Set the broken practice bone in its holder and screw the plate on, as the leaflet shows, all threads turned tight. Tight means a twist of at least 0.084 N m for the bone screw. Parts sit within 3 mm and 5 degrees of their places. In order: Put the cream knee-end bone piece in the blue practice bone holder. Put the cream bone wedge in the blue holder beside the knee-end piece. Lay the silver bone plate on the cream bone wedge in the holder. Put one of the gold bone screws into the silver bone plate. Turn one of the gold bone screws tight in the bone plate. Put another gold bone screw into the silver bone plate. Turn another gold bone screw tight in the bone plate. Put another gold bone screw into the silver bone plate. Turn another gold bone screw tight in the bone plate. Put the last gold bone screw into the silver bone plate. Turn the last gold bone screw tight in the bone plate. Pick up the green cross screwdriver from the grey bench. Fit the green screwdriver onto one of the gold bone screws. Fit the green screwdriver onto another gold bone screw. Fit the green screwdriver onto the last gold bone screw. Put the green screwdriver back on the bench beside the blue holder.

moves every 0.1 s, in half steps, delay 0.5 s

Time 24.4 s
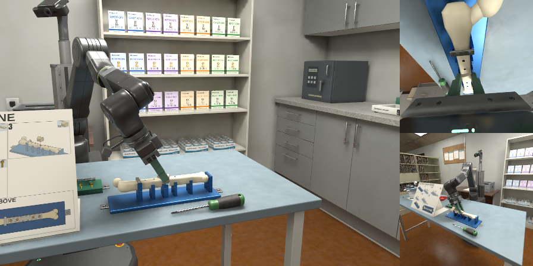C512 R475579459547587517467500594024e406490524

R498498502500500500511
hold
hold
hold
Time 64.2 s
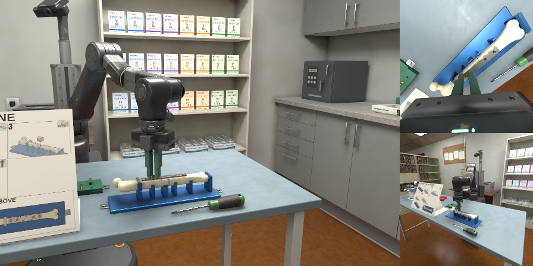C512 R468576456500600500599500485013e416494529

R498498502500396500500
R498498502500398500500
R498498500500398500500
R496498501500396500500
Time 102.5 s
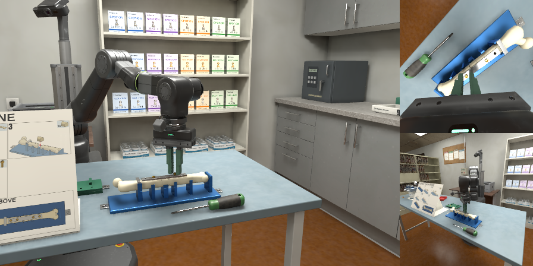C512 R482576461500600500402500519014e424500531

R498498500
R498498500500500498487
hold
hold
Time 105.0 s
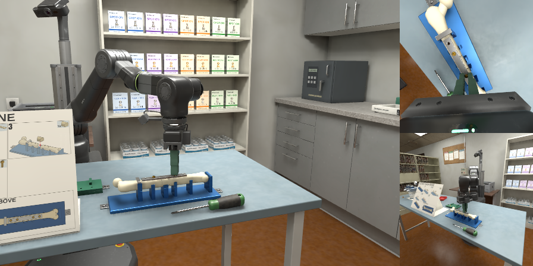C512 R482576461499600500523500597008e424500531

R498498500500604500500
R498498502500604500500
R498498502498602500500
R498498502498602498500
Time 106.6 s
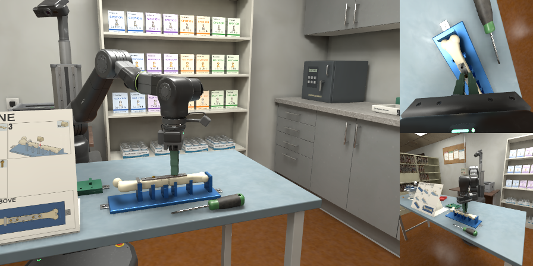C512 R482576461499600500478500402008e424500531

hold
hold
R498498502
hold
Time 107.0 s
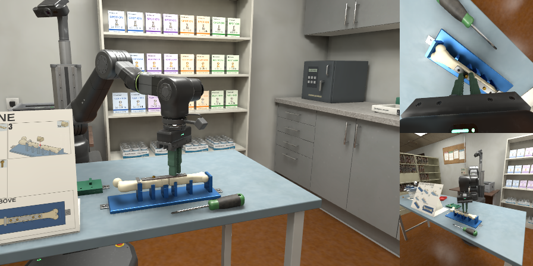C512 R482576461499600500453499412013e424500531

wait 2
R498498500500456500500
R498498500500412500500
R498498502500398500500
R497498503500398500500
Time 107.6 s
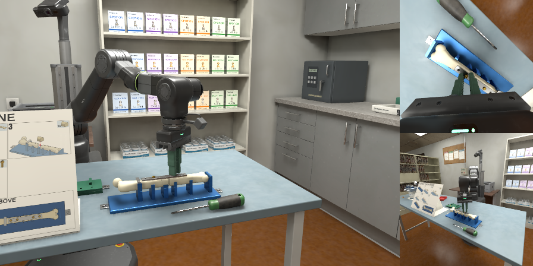C512 R482576461500600500453500412013e424500531

R496498501500398500500
R498498500500398500500
R498498500500398500500
R498498500500396500500
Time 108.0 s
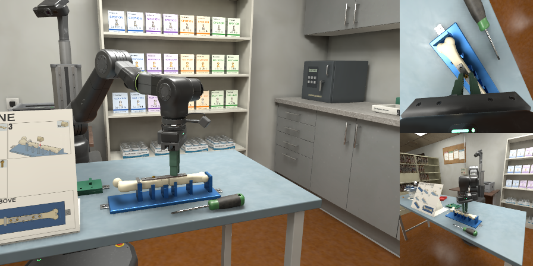C512 R482576461500600500503500400013e424500531

R496498501500396500500
R497498503500398500500
R498498502500398500500
R498498500500396500500
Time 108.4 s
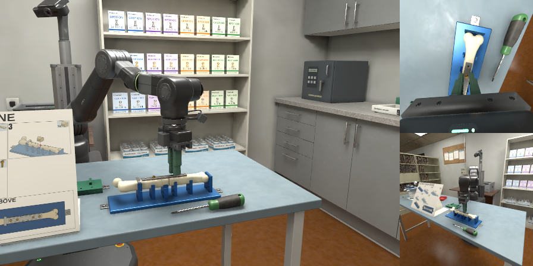C512 R482576461500600500572500431013e424500531

R498498500500396500500
R496498501500398500500
R498498502500398500500
R498498500500398500500
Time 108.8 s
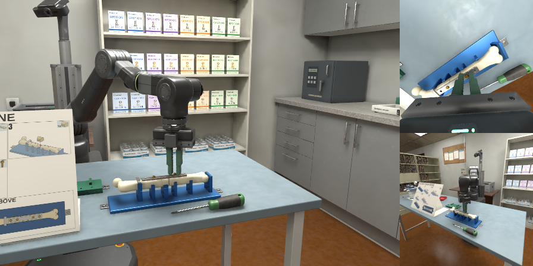C512 R482576461500600500600500492013e424499531

R498498500500396500500
R496498501500396500500
R497496503500398500500
R498496502500398500500
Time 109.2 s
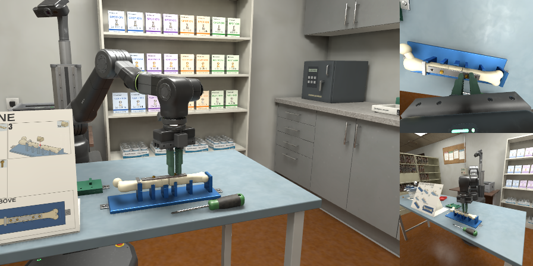C512 R482576461500600500570500572013e424500531

R498498500500396500500
R498500500500396500500
R496498501500398500500
R498498502500398500500
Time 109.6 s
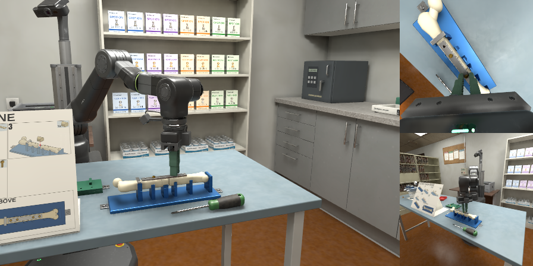C512 R482576461500600500508500600013e424500531

R498498500500398500500
R498498500500396500500
R496496501500396498500
R497496503500398498500
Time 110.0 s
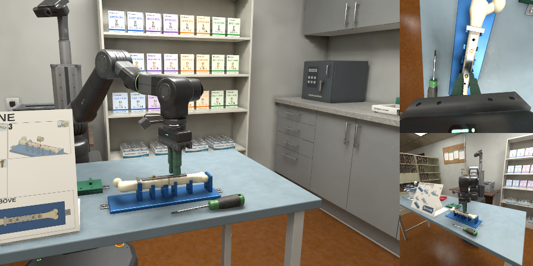C512 R482576461500600500436500577013e424500531

R498498500500398500500
R498500500500404500500
R498498500500440500500
hold
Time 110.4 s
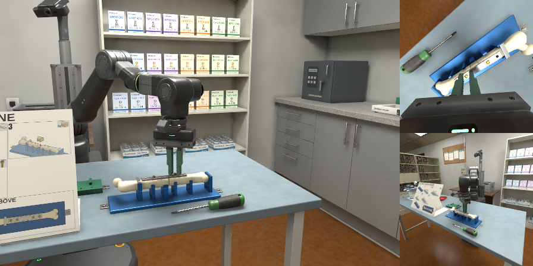C512 R482576461499600500400499509013e424500531

R498498502
R498500502500500500487
hold
R496498501
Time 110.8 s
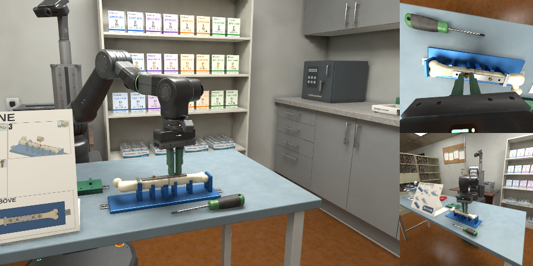C512 R482576461500600500420500439013e424500531

hold
hold
hold
hold
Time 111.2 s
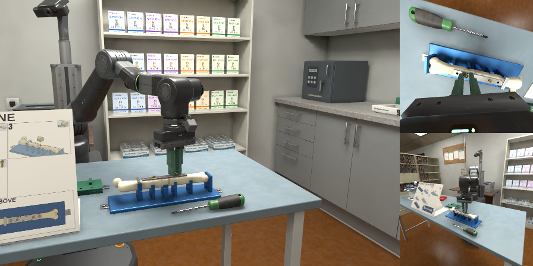C512 R482576461499600500421500438013e424500531

hold
R498498500500544500500
R498498500500586500500
R498498500500600500500
R498498500498602500500
R496498501498604500500
R496498501498604498500
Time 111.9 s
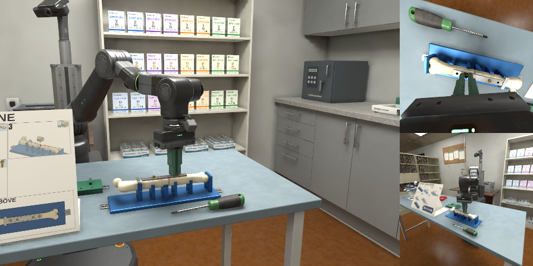C512 R482576461500600500419500442008e424500531

R496498501500604498500
R498498500500602500500
R498498500500602500500
R498498500500602500500
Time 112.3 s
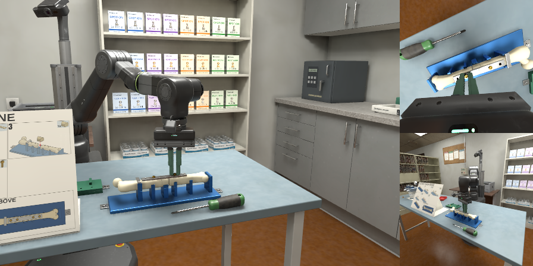C512 R482576461499600500400499504008e424500531

R498498500500604500500
R496498501500604500500
R497498503500602498500
R496498501500602498500
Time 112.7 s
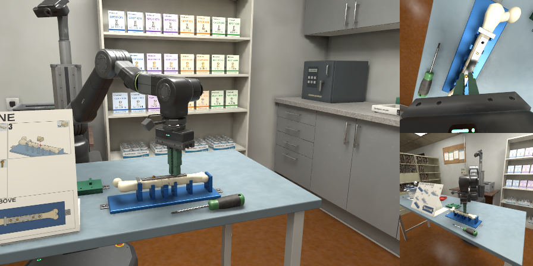C512 R482576461500600500440500580008e424500531

R498498500500604500500
R498498500500604500500
R498498502500602500500
R498498502500602500500
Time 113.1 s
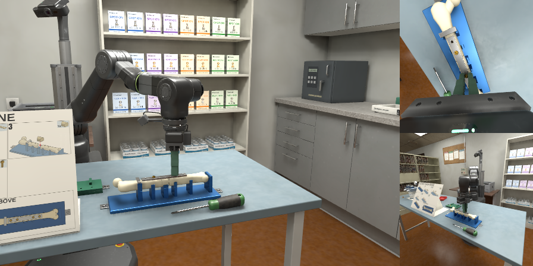C512 R482576461500600500514500599008e424500531

R498498500500604500500
R498498500500604500500
R498498500500602498500
R498498500500602498500
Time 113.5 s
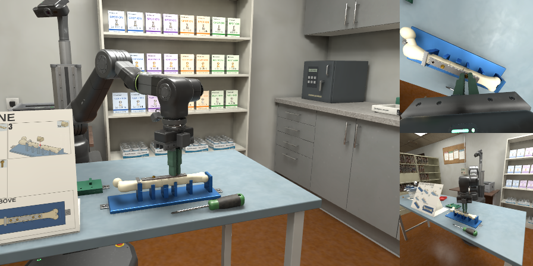C512 R482576461500600500579500561008e424500531

R498498502500604500500
R498498502500604500500
R498498502498602500500
R498498502500602500500
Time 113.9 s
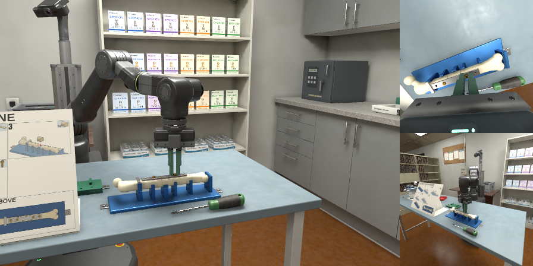C512 R482576461499600500600501497008e424500531

R498498502500602498500
R498498500500604498500
R498498500500604500500
R498498500500596500510
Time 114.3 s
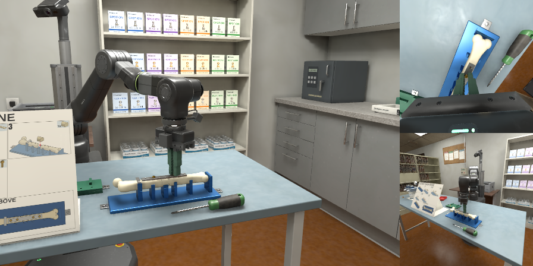C512 R482576461500600500561500421008e424500531

R498498500500558500505
R498498500500520500500
hold
hold
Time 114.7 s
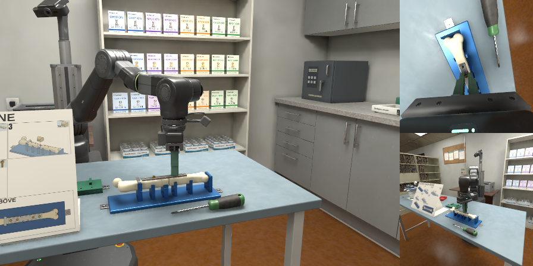C512 R482577461500600500488500401008e424500531

hold
R497496503
hold
hold
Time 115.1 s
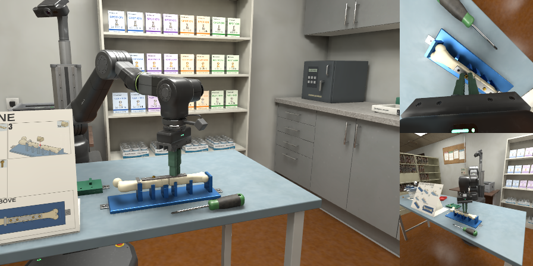C512 R482577461499600500453500412013e424500531

hold
R498500500500458498500
R498498500500414498500
R496498501500398500500
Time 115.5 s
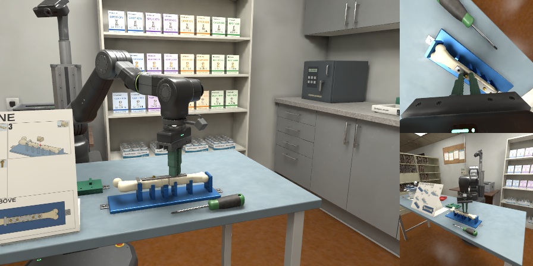C512 R482576461499600500454500411013e424500531

R496498501500398500500
R498498500500398500500
R498498500500396500500
R498498502500396500500
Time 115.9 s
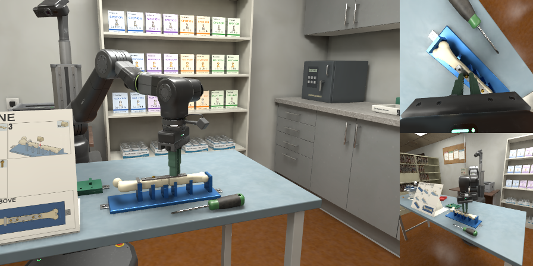C512 R482577461500600500474500403013e424500531

R498498502500398500500
R497498503500398500500
R496498501500396500500
R498496500500396500500
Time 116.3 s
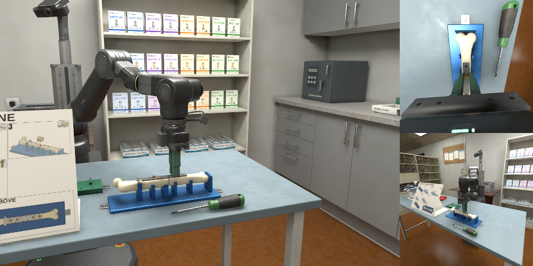C512 R482577461500600500558500418013e424500531

R498498500500398500500
R498498500500398500500
R496498501500398500500
R497498503500396500500
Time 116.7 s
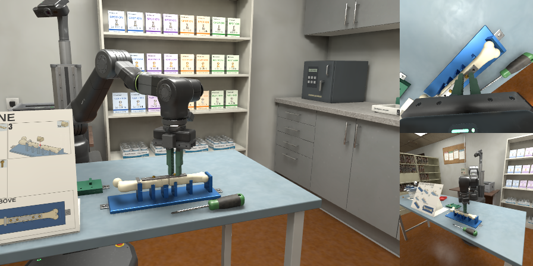C512 R482577461500600500596500473013e424500531

R498498502500396500500
R498498500500398500500
R498498500500404500500
R496498501500440500500
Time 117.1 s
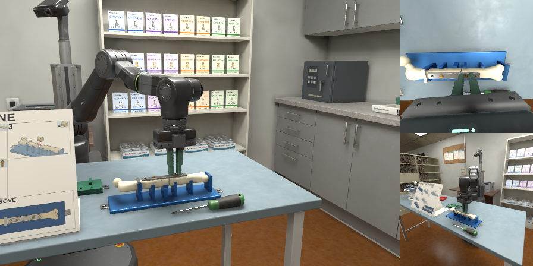C512 R482576461500600500587500549013e424500531

hold
hold
R498498500500500500487
hold
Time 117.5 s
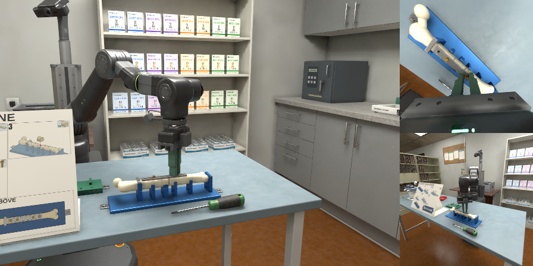C512 R482577461500600500528500596013e424500531

R498498502
hold
hold
hold
hold
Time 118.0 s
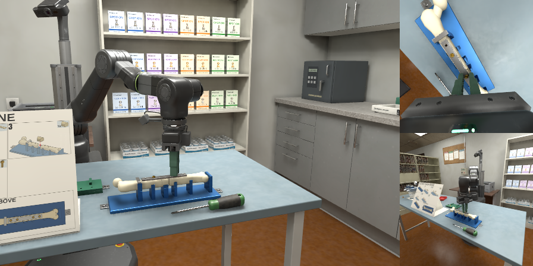C512 R482577461500600500511500599013e424500531

hold
R498498500500544498500
R498498500500586498500
R498498500500602500500
R498498500500602500500
R498498500500602500500
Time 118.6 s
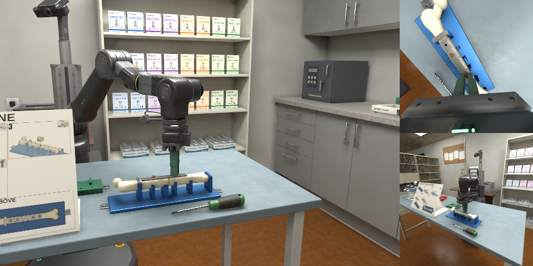C512 R482577461499600500511500599008e424500531

R498498500500602500500
R498498500498604500500
R498498500498604500500
R496498501500602498500
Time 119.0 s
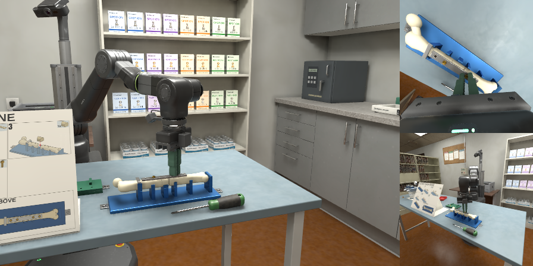C512 R482577461500600500566500575008e424500531

R496498501500602498500
R496498501500604500500
R498498500500604500500
R498498500500602500500
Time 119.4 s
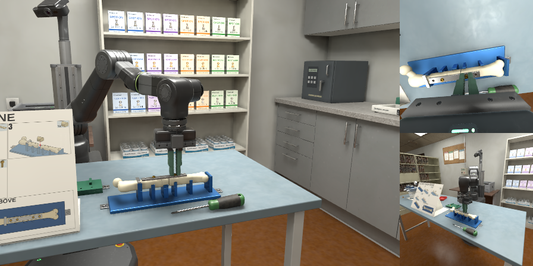C512 R482577461499600500600501506008e424500531

R498498502500602500500
R496498501500604500500
R496498501498604500500
R496498501500604500500
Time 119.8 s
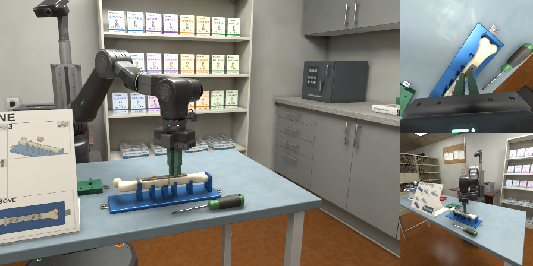C512 R482577461500600500575500434008e424500531

R498498502500596500510
R498498500500560500505
hold
hold
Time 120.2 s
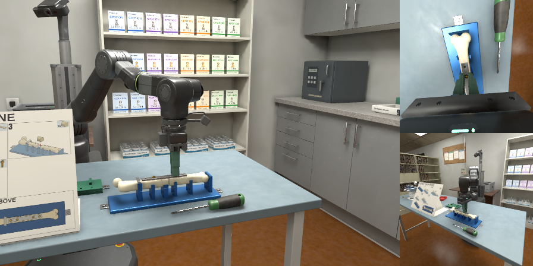C512 R482577461500600500517500402008e424500531

hold
hold
hold
hold
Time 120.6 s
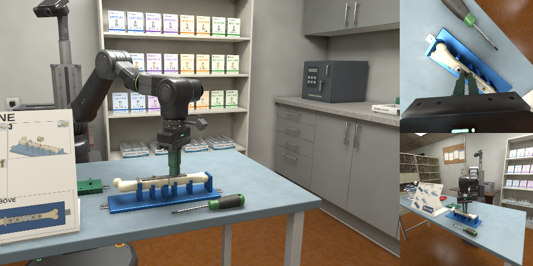C512 R482577461499600500454500411011e424500531

R497478503500492498500
R492458502500482498500
R478442503498466500500
R462436504500450500500
R442440504500440500500
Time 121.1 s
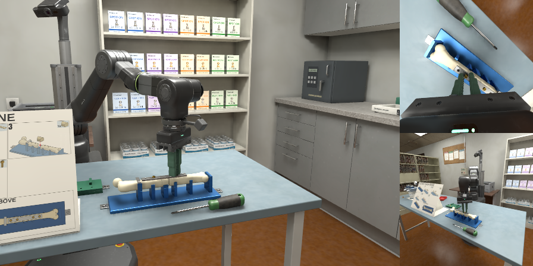C512 R482577461499600500454500411013e424500531

R425450504500436500503
R413462506500434500500
R409472507500434500500
R407484505500434502500
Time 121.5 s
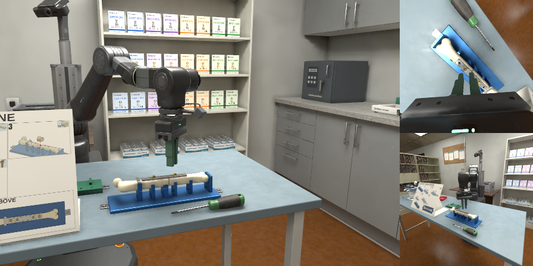C512 R478566461500600500477500403013e420494533

R405492506500434502500
R405498506500434500500
R405504506500434500500
R407512505500434502500
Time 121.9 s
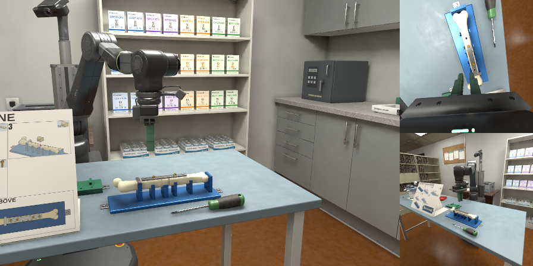C512 R463558462500600500520499402016e411485536

R409518507500434502503
R411526507500432500500
R413534506500432500500
R417544505500434502500
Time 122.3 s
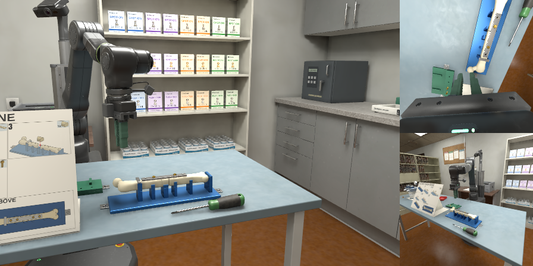C512 R442557463500600500565499424016e398475540

R426552506500434502500
R438562505500436500500
R452568504500438500500
R470562502498446500500
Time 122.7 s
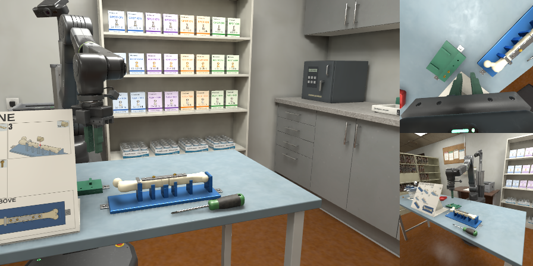C512 R420563464500600500596500471019e387469543

R484554503498458500500
R492542502500476500500
R498532500
R500516502500498500500
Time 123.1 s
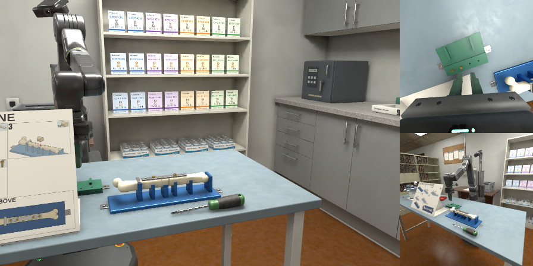C512 R407577464500600500598500519019e383470540

hold
hold
hold
hold
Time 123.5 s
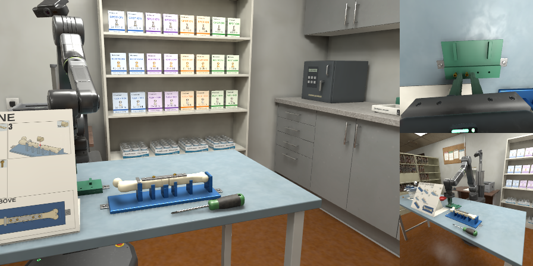C512 R405587464500600500592500539019e384472536

hold
hold
R500500502
hold
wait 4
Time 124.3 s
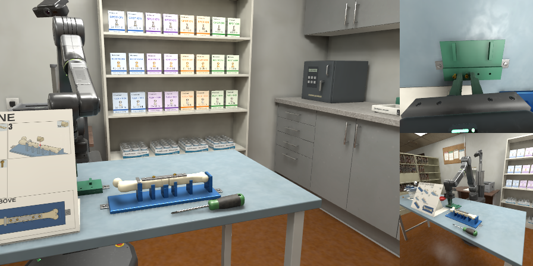C512 R405588465500600500592500539019e385473536

hold
R498498500500500500481
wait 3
R500498502
hold
R498490502498498500500
R497474505498492500500
R495460513500478500500
R492452522502460500500
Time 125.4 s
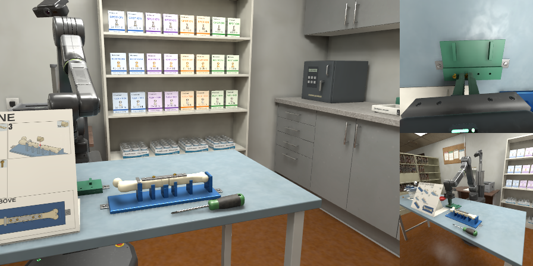C512 R405588465500600500592500539008e385473536

R493446526500448500500
R498440527500440502500
R506438527500436502500
R516440525500436500500
